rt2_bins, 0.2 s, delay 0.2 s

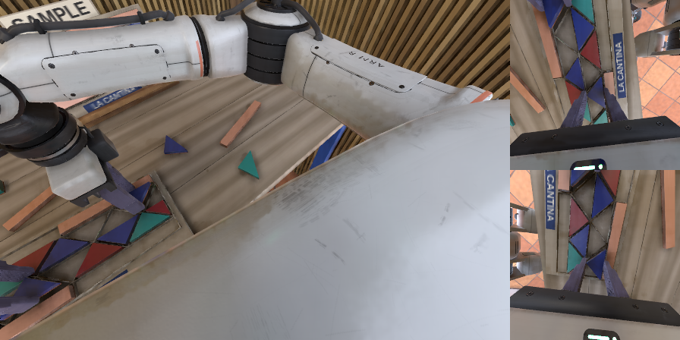R 391 94 898, 0 -1 -100, 99 11 0, 40. L 321 280 899, 0 0 -100, -99 -11 0, 41. Base. Camera 128 -35 1265, 44 -27 -86, -52 -86 0

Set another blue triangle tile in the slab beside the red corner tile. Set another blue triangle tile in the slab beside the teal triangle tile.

0 128 128 124 128 128 128 252 128 127 123 128 128 128 193 128 128 128
